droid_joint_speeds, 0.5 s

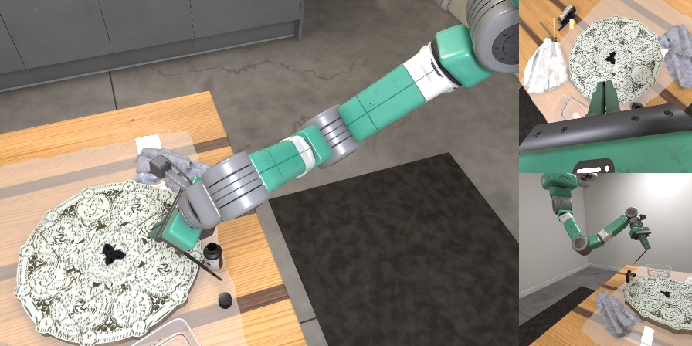R joints 100 39 -52 104 -3 -107 -122, 187 -558 211, -19 -60 -78, -95 31 -2, 4. Torso joints 247. Base. Camera 607 -411 884, -63 3 -78, 4 100 1

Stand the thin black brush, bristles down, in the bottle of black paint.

[0.40, -0.27, -0.48, 0.48, -0.71, 0.21, -0.12, 1.00, 0.000, 0.000, 0.000, 0.000]
